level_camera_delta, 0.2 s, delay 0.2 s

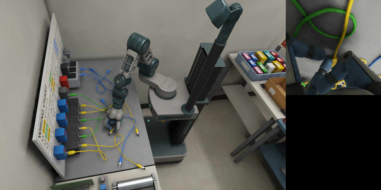R -85 1084 604, -14 90 -41, 46 -30 -84, 34, tips 0 -31 128, -24 0 98, 0 22 154, -15 0 152. Base. Camera 1916, 7 77 63, 100 -10 0

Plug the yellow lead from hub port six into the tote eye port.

R500502501500500500505t500500500i500500500m500505499r495500499 B500500500
